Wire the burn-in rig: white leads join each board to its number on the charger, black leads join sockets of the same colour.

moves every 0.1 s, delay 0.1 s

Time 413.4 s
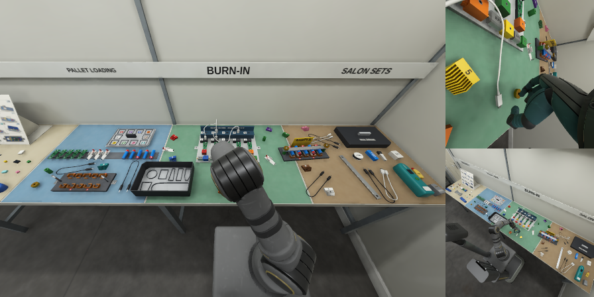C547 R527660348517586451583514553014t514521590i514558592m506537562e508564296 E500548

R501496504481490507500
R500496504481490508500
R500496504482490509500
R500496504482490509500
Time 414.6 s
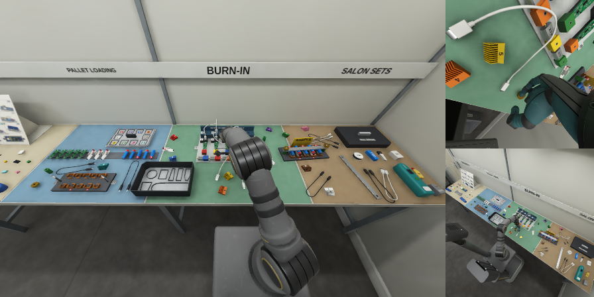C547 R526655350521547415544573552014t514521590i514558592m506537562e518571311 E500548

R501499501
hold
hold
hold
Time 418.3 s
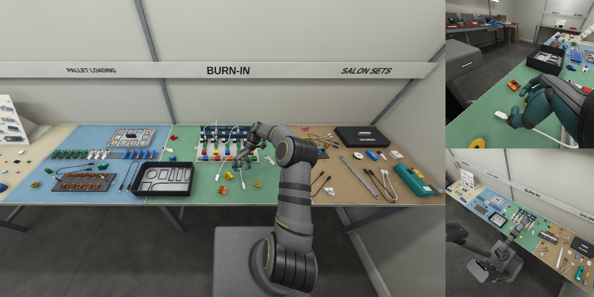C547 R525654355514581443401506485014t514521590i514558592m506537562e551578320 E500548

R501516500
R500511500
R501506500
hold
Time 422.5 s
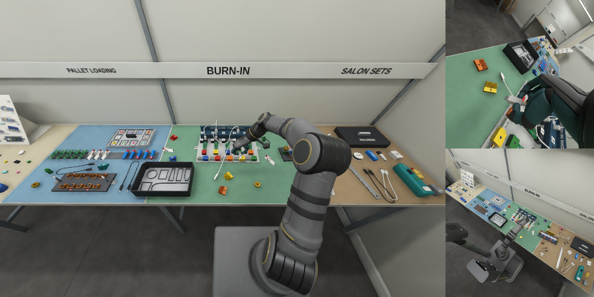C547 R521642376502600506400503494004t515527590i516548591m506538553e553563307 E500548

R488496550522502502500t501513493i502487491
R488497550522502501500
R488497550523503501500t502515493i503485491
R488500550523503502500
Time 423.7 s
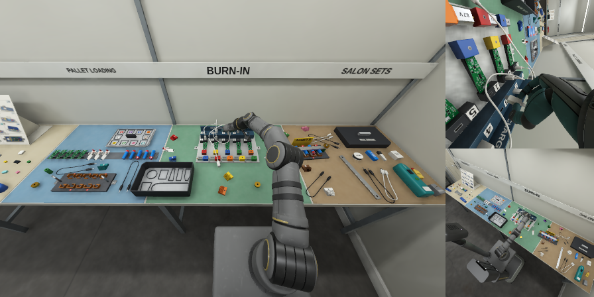C547 R509652427500581559400500500004t515526590i515548592m506538553e548592327 E500548

R500516502t501514493i503487491
R500509500501501500500t501509496i502491495m500500499
Rt500507497i501493496
hold
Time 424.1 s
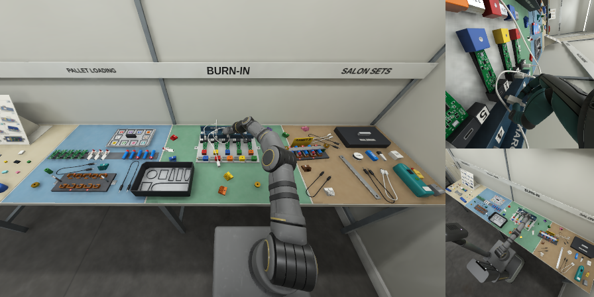C547 R508659428500580559400500500004t515526590i516548592m506538553e547598329 E500548

hold
hold
hold
hold
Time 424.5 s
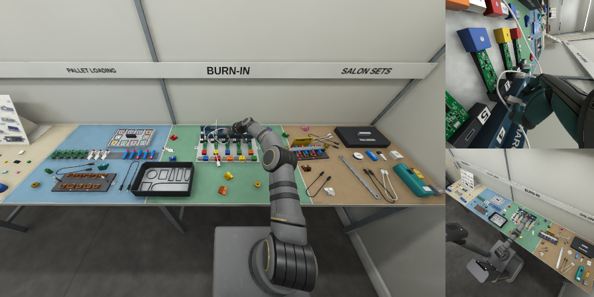C547 R508659428501580560400500501004t515526590i515548592m506538552e547597328 E500548

hold
hold
hold
R500501498505501502500
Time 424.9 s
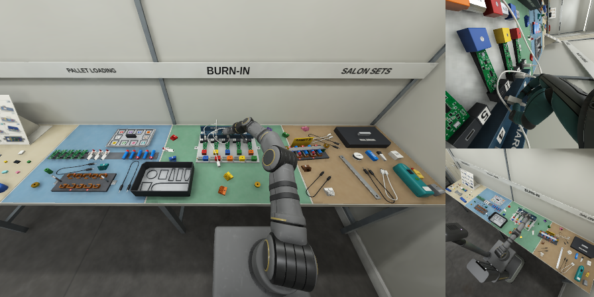C547 R508659428501580560400500501004t514526590i515548592m506538552e547597328 E500548

R500501496510502503500
R500501495514503504500
R500501494515503504500
R499502494515503504500
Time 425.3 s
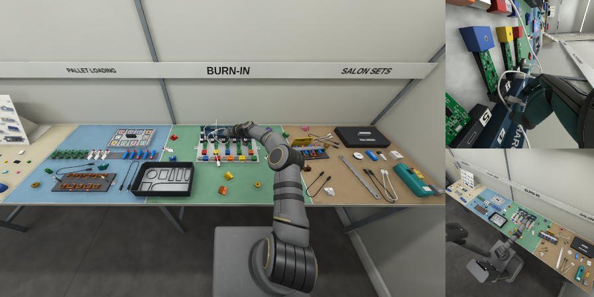C547 R508660427500574567400497503004t514526590i515548592m506538552e553595327 E500548

R499501494515503504500
R500499496511503503500
R501500498
hold
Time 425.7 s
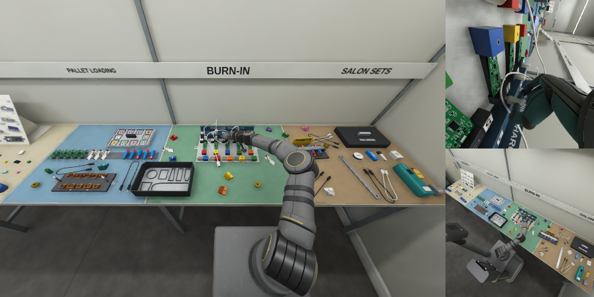C547 R508660426500561579401492506004t514526590i515548592m506538552e565600324 E500548

R500501500
hold
hold
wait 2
R500500501498500502500
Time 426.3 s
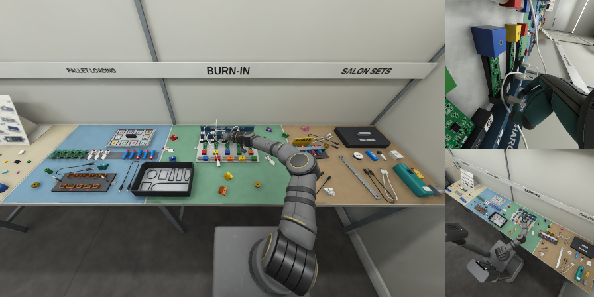C547 R508660426500560580401491506004t514526590i515548592m506538552e567601324 E500548

R500500501497500503500
R500501501m500500501
R501502500t501506498
R500502498
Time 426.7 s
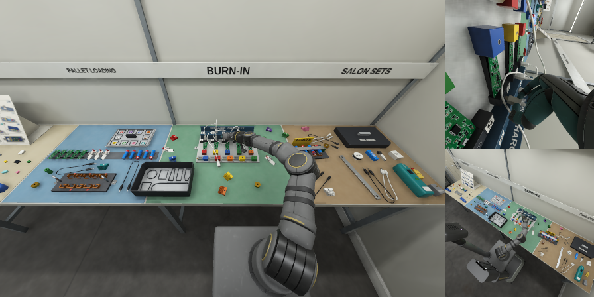C547 R508661426498562578401489507004t514526590i515548592m506538552e566601324 E500548

R500502497500501500500
R500502497500503501500
R501503498500505502500t501508497
R501503499500506503500t502509496i502491495
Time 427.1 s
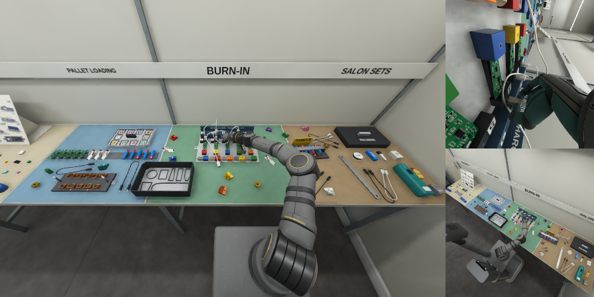C547 R508661425499562578401488509004t514526590i515548592m506538553e567602324 E500548

R501503500500506504500t502510496i502490494
R501504501500506504500t502511495i502489493
R502504501500506503500t502512494i502488492
R501504501500505502500t503513494
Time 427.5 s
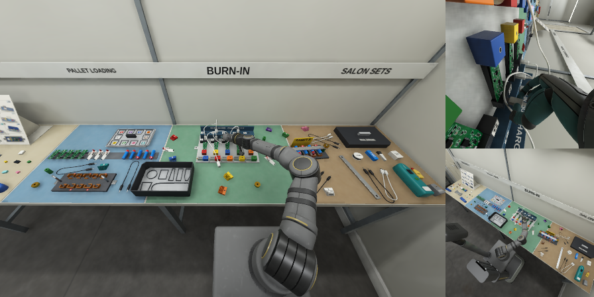C547 R508662425502562578403484516003t514527590i517547592m506538553e569605324 E500548

Rt503512495
hold
hold
hold
hold
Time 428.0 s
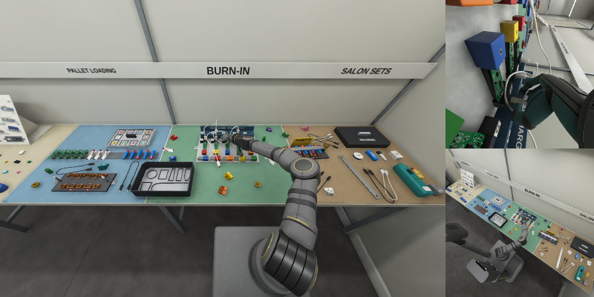C547 R508662425504562578403482519003t513527590i517547592m506538553e570607323 E500548

hold
R501503501t505520489i502482486
R501504501500501500500t506528481i504475477
R500505501t506528480i505475476
R500506500500502500500t506529478i506474475
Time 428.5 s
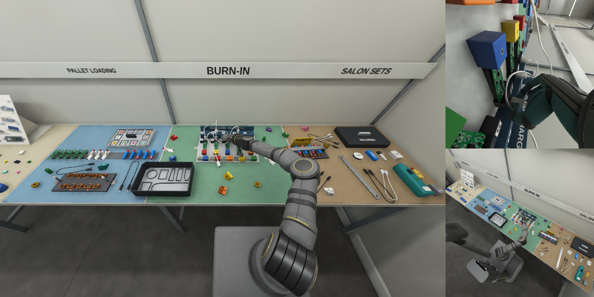C547 R508663425505562578404482520003t514527590i516548592m506538553e570608323 E500548

R499507500
R499508500
R500509501499501500500
R500510501499502500500
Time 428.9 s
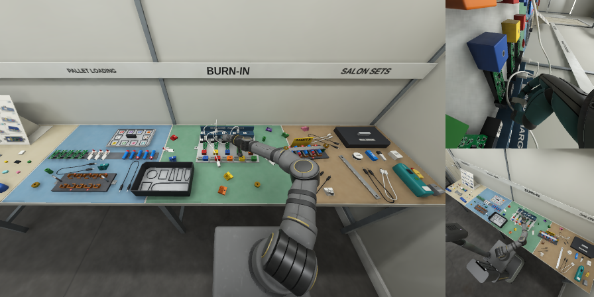C547 R508663425506562578404482521002t512528590i515549593m506538553e571609324 E500548

R500508501
R499508500t508528479i508471473
R499509499500501500500
R498508499e499504502
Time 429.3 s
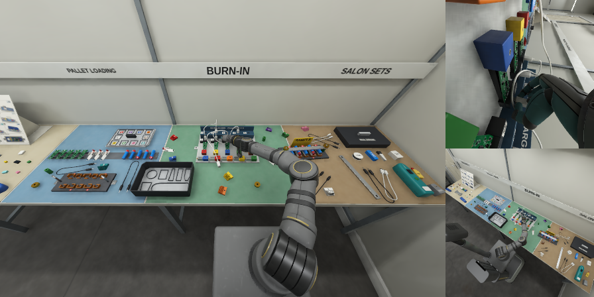C547 R508665426507562578404482523001t511530589i515549593m506538553e570610323 E500548

R498507499
R498506499
hold
hold
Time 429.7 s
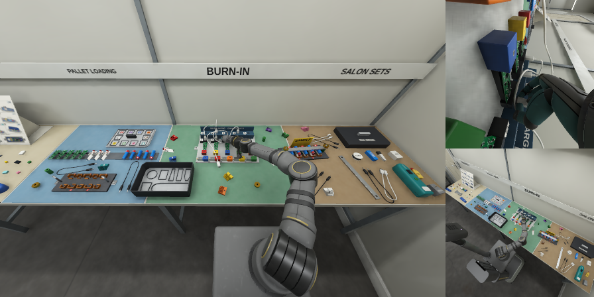C547 R508666426508562578405482524000t509531589i515549593m506538553e570611324 E500548

hold
hold
hold
hold
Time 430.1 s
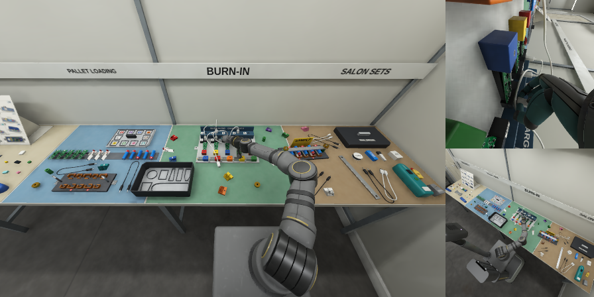C547 R508666426508562578404482524000t509531589i515549592m506538553e570611324 E500548

hold
hold
R499503499500498498500t510525480i508472475
R500501499500495497500t509522484i506474480m500500499
R500499499500493497500t508519488i505477484
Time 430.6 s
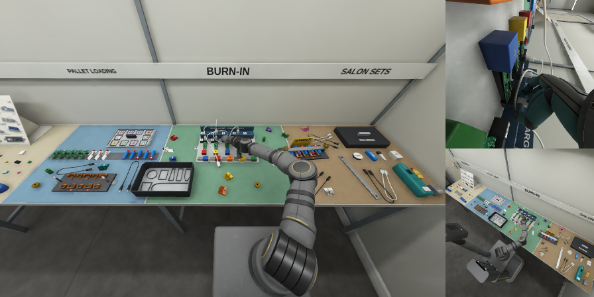C547 R508666426508562578404483523000t509531589i515549592m506538553e570611324 E500548

R501498499500493497500t507516491i504480487
R501498499500495498500t507515491i504481488
Rt506515492i503482489
Rt505514493i503483489
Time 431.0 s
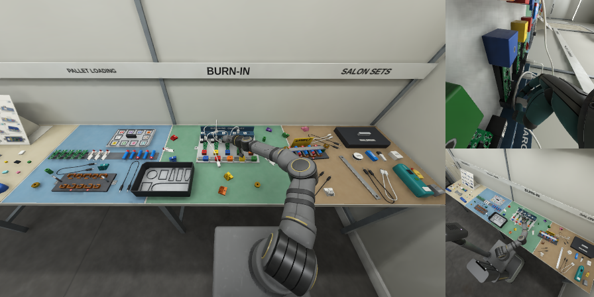C547 R508666426504562579402486516001t511529590i516548593m506538552e569608324 E500548

Rt505514493i503484489
Rt505513494i503484490m500500501
Rt504511495i502486492
Rt504509496i502488493
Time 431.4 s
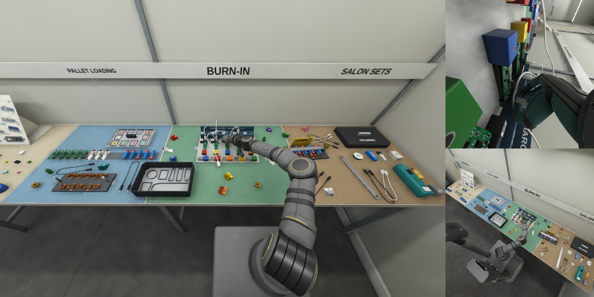C547 R508666426504562579402486515001t511529590i515548593m506538552e569608324 E500548

Rt504507497i502490494
Rt503506498i501491495
Rt502505499i500492496
Rm500499501
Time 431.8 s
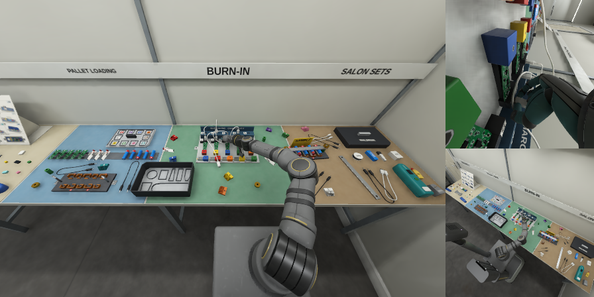C547 R508665426504562579402486515002t513528590i517548594m506538553e569608324 E500548

Rt502504499i501493497m500499502
Rm500499503
Ri501494497m500500503
Rm500500503
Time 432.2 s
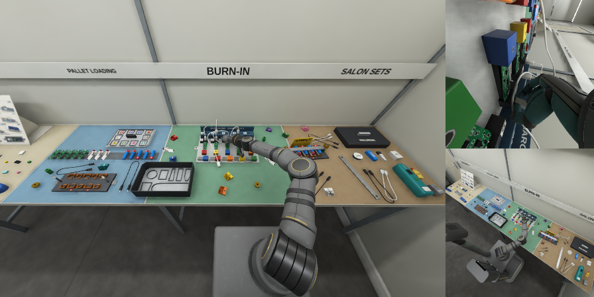C547 R508665426504562579402486515002t513527591i515548594m506537555e569608324 E500548

Rt502504499
Rm500500502
Rt502505498i501493496
Rt502508496i502490494
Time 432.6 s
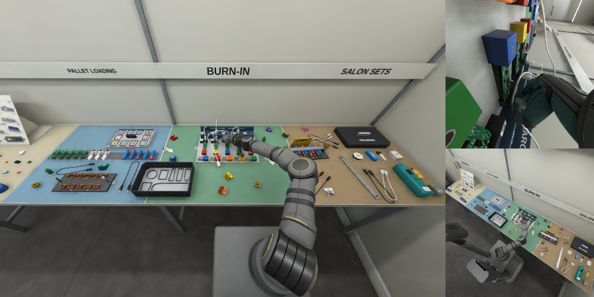C547 R508665426504562579402486515003t513527591i515548594m506537558e569608324 E500548

R500500500t503512494i503487492m500500499
R500498500t503514494i503485491m500500497
R500495499
R500487496t503512495i503487492m500500498
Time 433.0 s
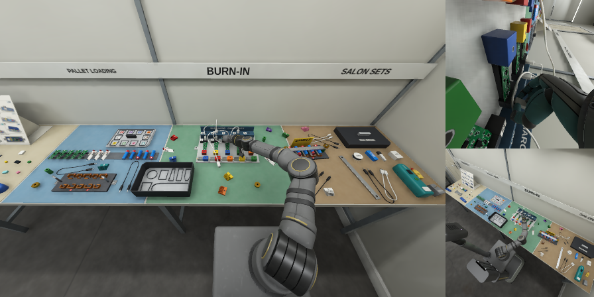C547 R508665426504562579402486515002t513528591i515548594m506537557e569608324 E500548

R501478492t502510496i502488493m500500498
R503467487499499500500t502509496i502489494m500500498
R505461484497498502500t502507497i502491495
R507461484492494504500m500501498
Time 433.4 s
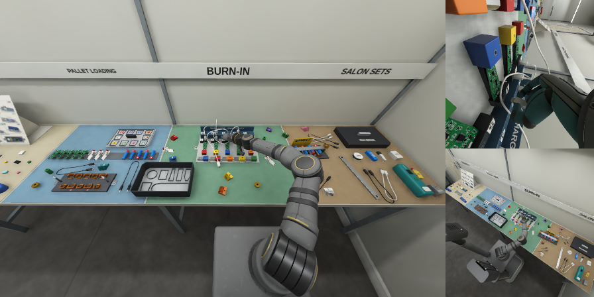C547 R508659423503562578402487515002t513528591i516548594m506537554e571601322 E500548

R508465486487491507500i501490494
R508469487483489508500t502509496i501489494
R508471486481489507500t502510495i502488493
R510477482481489506500t503512494i503488492
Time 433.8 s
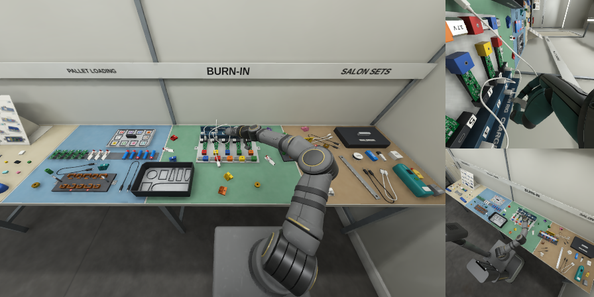C547 R511646418492571569402481508003t513527591i515547594m506538552e570587318 E500548

R511483478480490505500i502487491
R511493476479490504500t503514494i502486491
R510500475479491503500
R510506476478492502500
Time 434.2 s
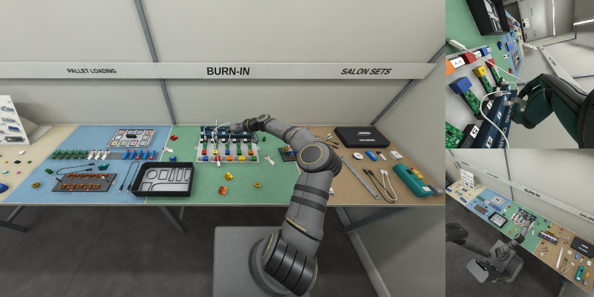C547 R514640410479585549403476501002t513528591i516547594m506538552e567582317 E500548

R510508476478493501500t502512494i502487492
R509510477478493500500t503513494
R508511478478494499500t502510496i502489494
R508511478478494498500t502509496i500490494
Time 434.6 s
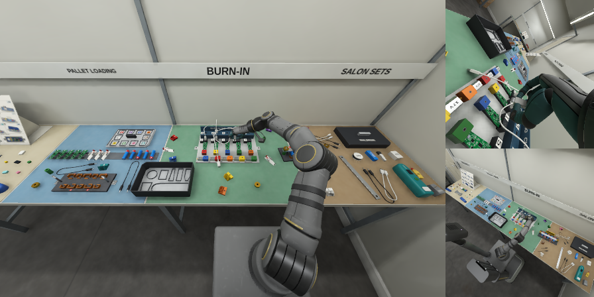C547 R517643400475594522403474499002t513528591i517547594m506538552e565583319 E500548

R508510479478495496500t502507497i500491495
R508510479478495495500
R507510479478496495500t502508497
R507511479478497494500
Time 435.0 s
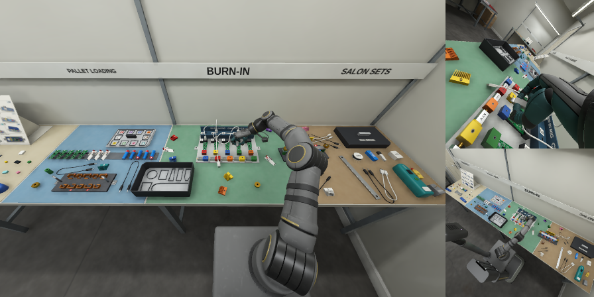C547 R520647392478597495403478499003t513527591i515547594m506538552e562588322 E500548

R507511479478497493500
R506510478478497492500
R506511478478497492500
R506511479479498491500
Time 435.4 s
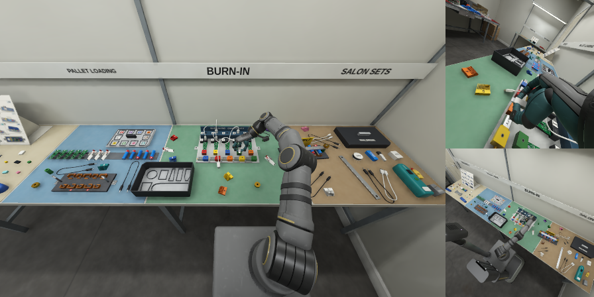C547 R522651383486594468401485500003t514527591i515547594m506538552e558593325 E500548

R506513480480498491500
R507516479483499491500
R508520478486499493500
R508523480491499495500
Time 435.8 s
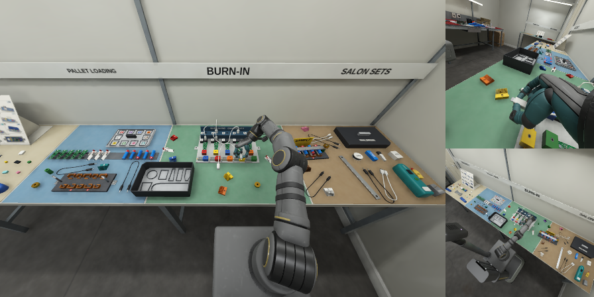C547 R525655375497584445400496501003t514527591i515547594m506538552e555598327 E500548

R506523483
R505522486
R504519488
R503512493
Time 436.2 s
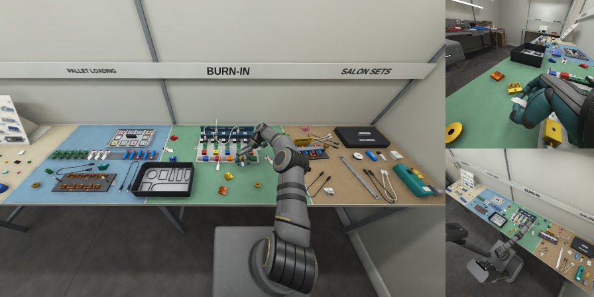C547 R527663368501579439400501500003t514527591i515547594m506538552e557599327 E500548

hold
hold
hold
R500500500
R500502500
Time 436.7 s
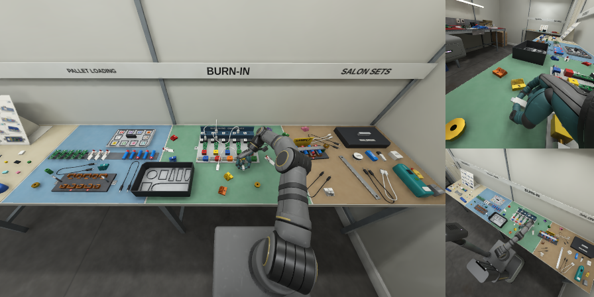C547 R528666366501579439400501500003t514527591i515547594m506538552e558598327 E500548

R500504500
R500506500
R500507500t500508497
R500507500
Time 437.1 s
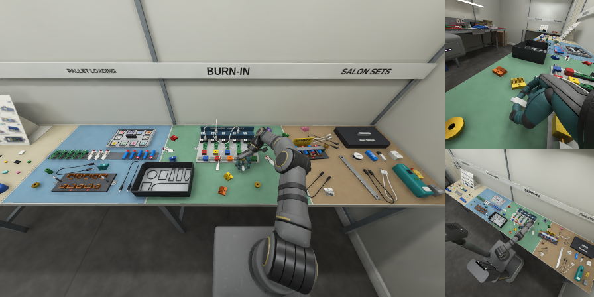C547 R528668366501579439400501500003t514527591i515547594m506538552e558599327 E500548

R501507500
R501506500
R500506500
R500506499
